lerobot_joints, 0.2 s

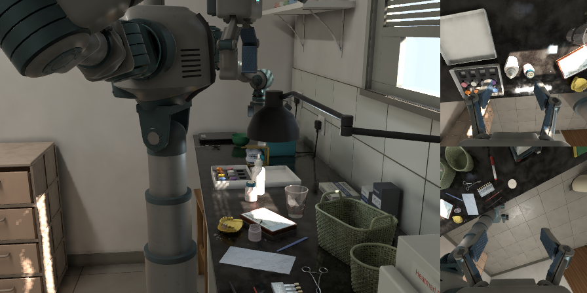R joints 108 77 -72 127 -64 115 -124, 297 -342 507, 0 0 -100, 0 -100 0, 96. L joints 87 129 -115 135 -109 69 -154, 124 498 198, 1 0 -100, 29 -96 0, 78. Torso joints 511. Base. Camera 494 -1001 573, -32 91 -25, 94 33 -1
{"right_j1.pos": 107.8, "right_j2.pos": 77.1, "right_j3.pos": -71.8, "right_j4.pos": 126.9, "right_j5.pos": -63.8, "right_j6.pos": 115.1, "right_j7.pos": -123.6, "right_grip.pos": 100, "left_j1.pos": 87.1, "left_j2.pos": 128.6, "left_j3.pos": -115.1, "left_j4.pos": 135.1, "left_j5.pos": -108.8, "left_j6.pos": 69.1, "left_j7.pos": -153.7, "left_grip.pos": 81, "t1.pos": 510.7, "forward.pos": 0.0, "left.pos": 0.0, "turn_left.pos": 0.0}

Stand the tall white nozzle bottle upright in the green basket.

{"right_j1.pos": 107.4, "right_j2.pos": 76.8, "right_j3.pos": -71.1, "right_j4.pos": 126.6, "right_j5.pos": -63.7, "right_j6.pos": 115.5, "right_j7.pos": -123.5, "right_grip.pos": 100, "left_j1.pos": 87.0, "left_j2.pos": 128.4, "left_j3.pos": -118.0, "left_j4.pos": 133.5, "left_j5.pos": -110.9, "left_j6.pos": 66.6, "left_j7.pos": -154.4, "left_grip.pos": 81, "t1.pos": 508.8, "forward.pos": -0.1, "left.pos": -0.1, "turn_left.pos": 0.0}
